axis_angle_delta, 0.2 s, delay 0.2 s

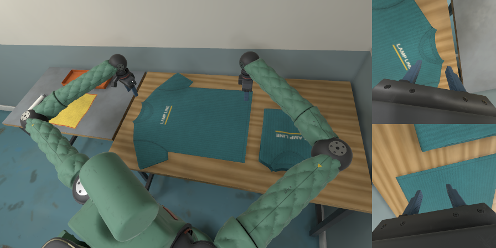R 859 -24 178, 0 0 -100, -95 -32 0, 60. L 601 564 187, 0 0 -100, 19 98 0, 60. Base. Camera 71 -327 1078, 43 43 -80, 54 -83 -16

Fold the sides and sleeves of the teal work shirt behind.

right position: 3.0 0.7 -3.3; rotation: 0.26 -0.96 0.05 0.2
left position: 5.4 0.8 -3.7; rotation: 0.00 -0.02 -1.00 15.4
base: 0.0 0.0 0.0
